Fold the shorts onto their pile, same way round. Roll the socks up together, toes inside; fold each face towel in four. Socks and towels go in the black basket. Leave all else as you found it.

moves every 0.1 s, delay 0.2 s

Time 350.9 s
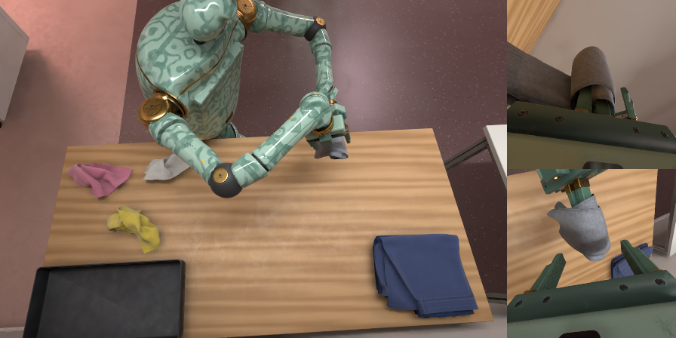C569 R563706352542591501591458502093e483674310 L567716355503494400551414507003e560714482

L499499500499501522500
L500499500499502528500e500501500
L500499500499502530500
L500500501499502530500
L499499501499502531500
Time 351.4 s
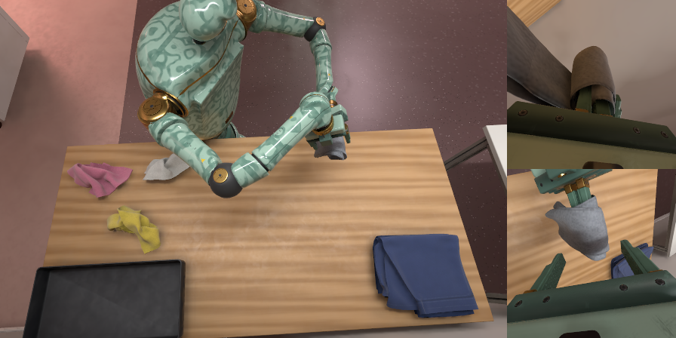C569 R563706352542591501591458502093e483674310 L567716355502493400577437506003e560714482

L499499501499502531500
L499500500499502531500
L500500500499502531500e493517499
L500500500499502531500
L500500500499502531500
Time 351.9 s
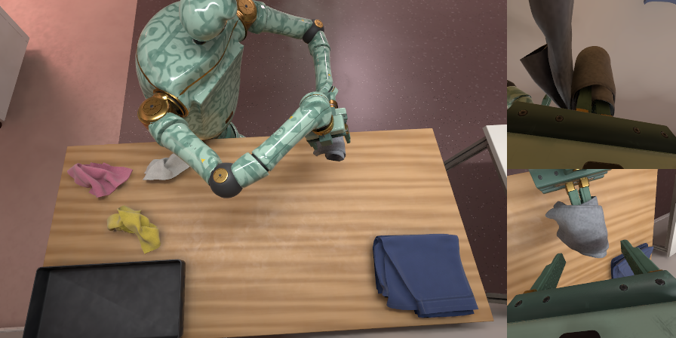C569 R563706352542591501591458502093e483674310 L566716355502494400599489503003e559717482

L499499500499502531500
L499499500499501531500
L499499501499501530500
L500500501499502530500
L500500500499502531500
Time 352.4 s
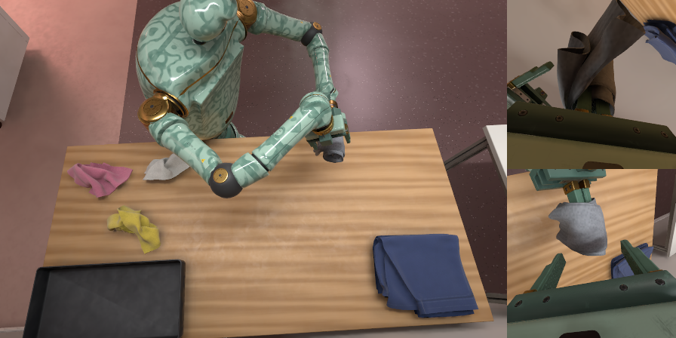C569 R563706352542591501591458502093e483674310 L567716355503493400591541500003e557720482

L499499500499502530500
L499499500499502530500
L499500500499502530500
L500499500499502531500
L500499501499502530500
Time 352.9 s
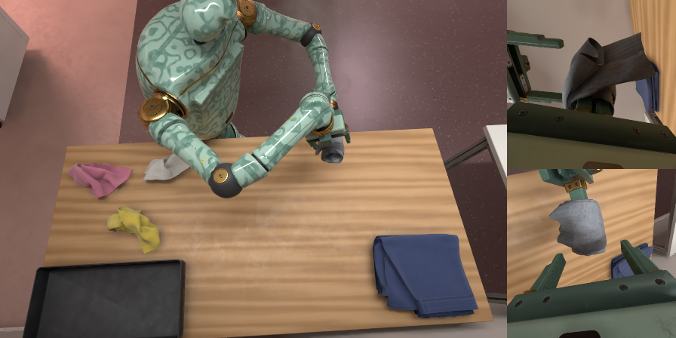C569 R563706352542591501591458502093e483674310 L567716355502494400550586496003e557721482

L500499501499501524500
L499499500500501517500
L499499500500501510500
hold
hold
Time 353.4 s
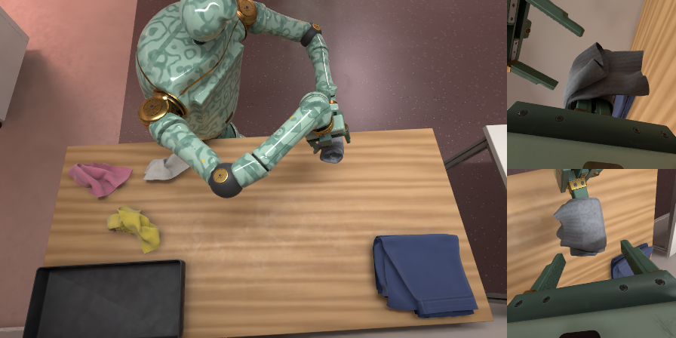C569 R563706352542591501591458502093e483674310 L567716355502494400509599494003e557721482

hold
hold
hold
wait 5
R500504501500500499504
R502510501500500499513
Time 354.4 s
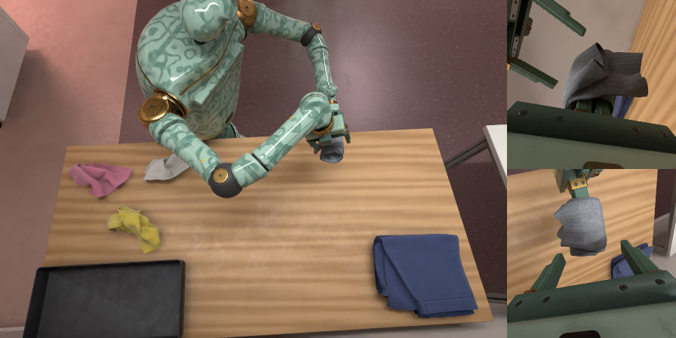C569 R563706352542591501591458502093e483674310 L567716355502494400508599494003e557721482

R504516501
R506519501500500500503
R507520501e504515502
R507519500e505515503
R508519500
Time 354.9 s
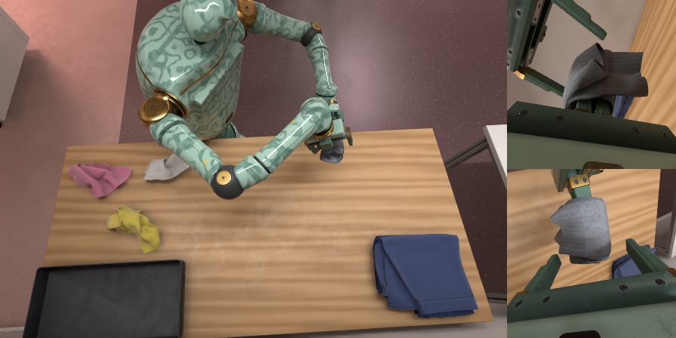C569 R565714352542591501590458502109e484678310 L567716355502494400508599494003e557721482

R509518501
R507514501
R505509500
R502504500
R500501500
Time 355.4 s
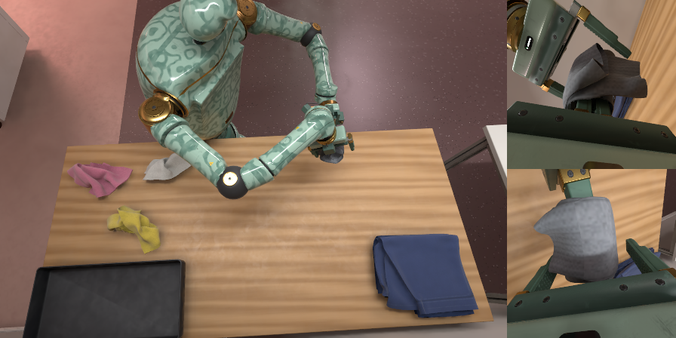C569 R569723352542591501591458502109e486685312 L567716355502494400508599494003e557721482

hold
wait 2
R500499500500500500488
R501500500500500500472
hold
R501500501500500500484
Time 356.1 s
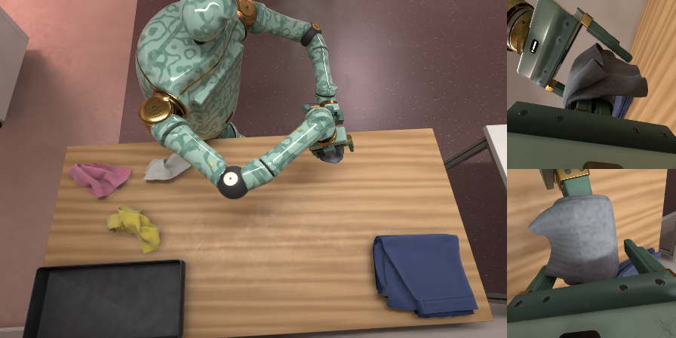C569 R570724352543590501590457502103e486685312 L567716355502494400508599494003e557721482

R501500501
R501501501500500500490
R500501500500500500490
R500500500500500500490
R501500500500500500490
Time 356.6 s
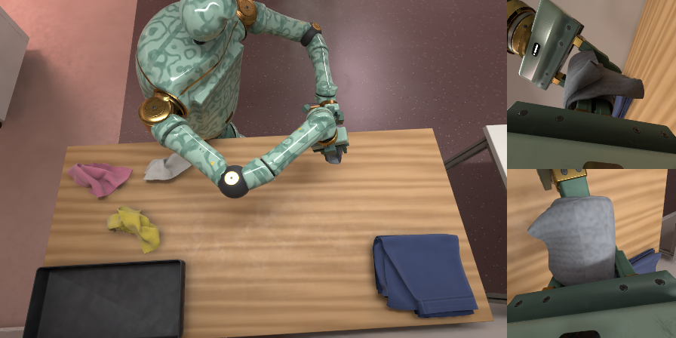C569 R571724352542591501591458502055e487686312 L567716355502494400508599494003e557721482

R501500500499500500490
R501500501499500500490
R501500501500500500490
R500501501500500500490
R500500501500500500490
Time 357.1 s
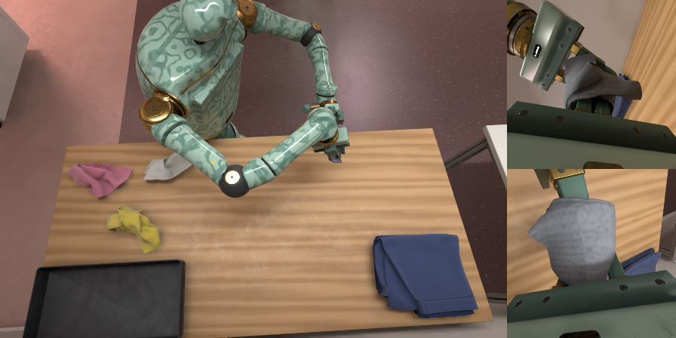C569 R571725352542591501591458502035e487685313 L567716355502494400508599494003e557721482

R500499502500500499490
R500499502500500499490
R500499503500499500490
R501499503500499500490
R502499503500500499491
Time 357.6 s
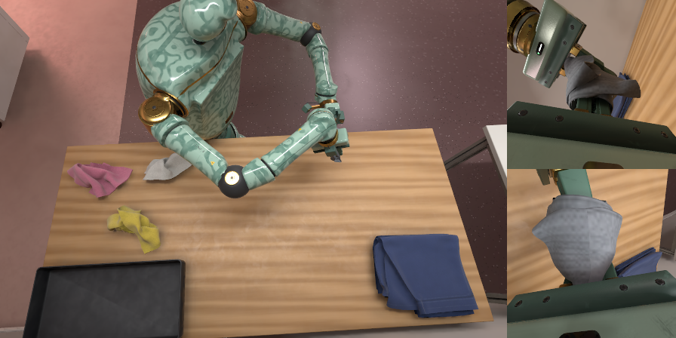C569 R571725352542591501591458501019e487686313 L568716355504493400508599494003e557721483

R501499503500500499491
R501498503500499499492
hold
R502499503
hold
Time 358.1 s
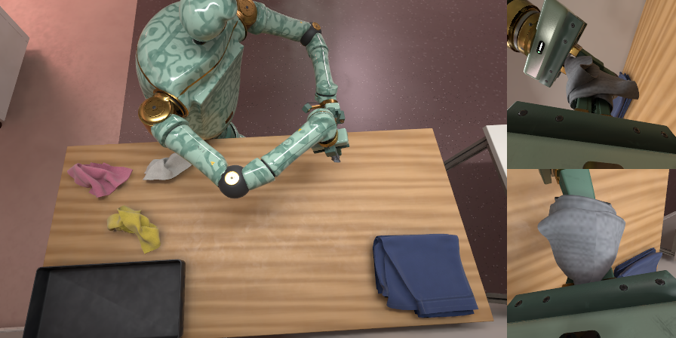C569 R571725352542591501591458502017e487686313 L568716355504493400508599494003e557721483

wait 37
L496500498
L497500500500502500510
L499500501500501500507
L499501501
L499501500
L499501500
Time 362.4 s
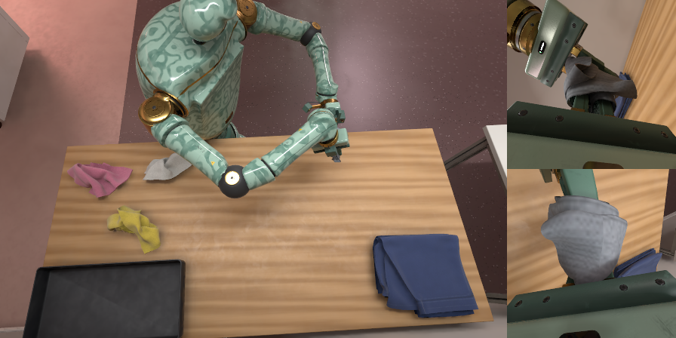C569 R571725352542591501591458502016e487686313 L568716356503493400509599494008e557721483

hold
L499501500
L499501501
R500498501500500500500 L499501503
L499501505
L499501506
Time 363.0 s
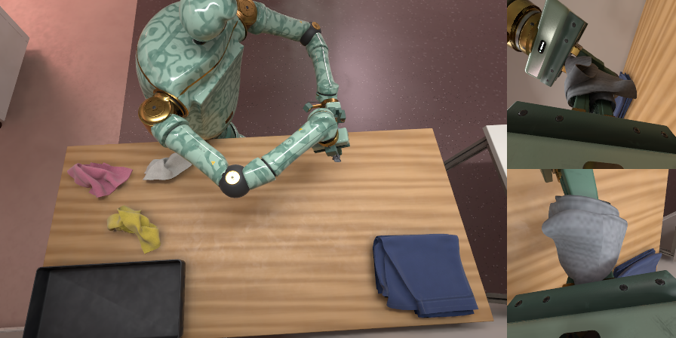C569 R571725352542591501591458502016e487686313 L569716356503493400509599493008e557721484

L498501507
L498501508
L498501509
L498500509
L498500507
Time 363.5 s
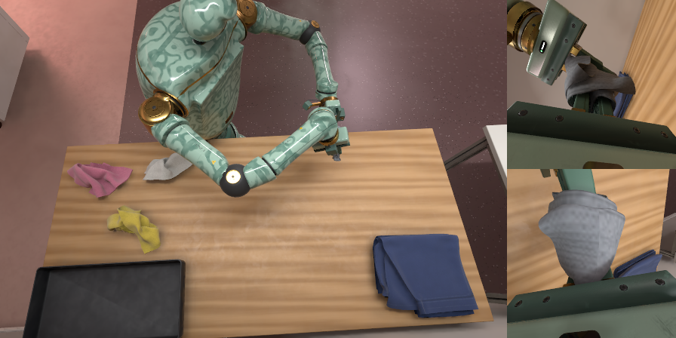C569 R571725353542591502591458503015e488686313 L568716359503493400508599493009e556721486

hold
hold
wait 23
L499500501500500496500
L499500501500500490500
L499500500501500486500
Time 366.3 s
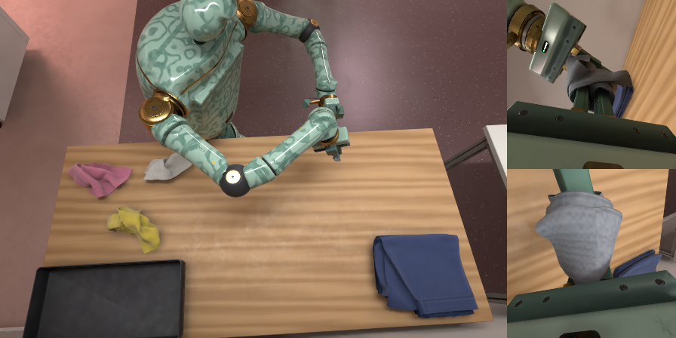C569 R571725353542591501591458503014e488686313 L568716361503493400508599494010e555721488

L499500500501499485500
R499499498500501500490 L499500501501499484500
L499500501501499484500
L499500501501499484500
R500499499500500500494 L499500502500500486500
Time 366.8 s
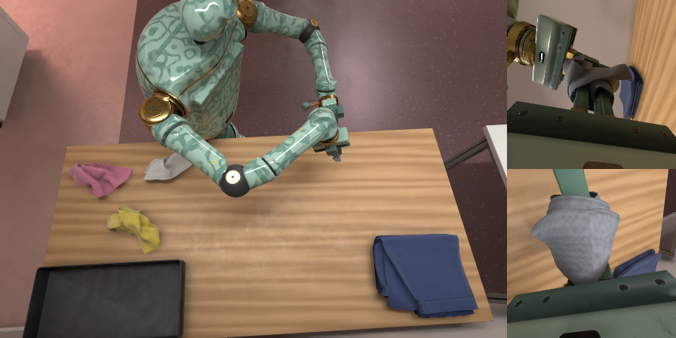C569 R571725353542591501591458502014e488686313 L568716361503493400529596494010e556721488

R499499500500500500494 L499500502500500489500
R499499500500500500494 L500500501500500493500
L500499501
hold
hold
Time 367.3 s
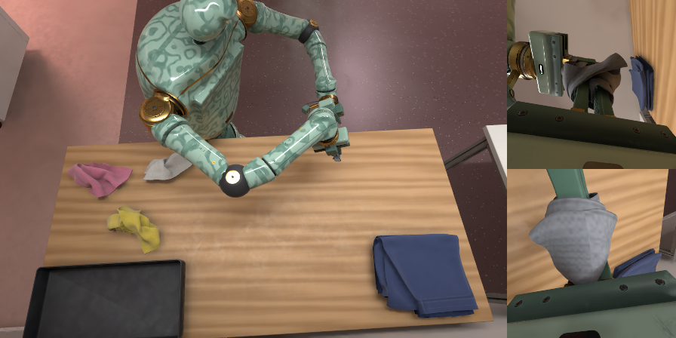C569 R571725352542591501591458502013e488686313 L568717361502493400552585495010e555722488

hold
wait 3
L499500502500499499500
L499500504500499498500
L499500506501500497500
L499500507501500497500
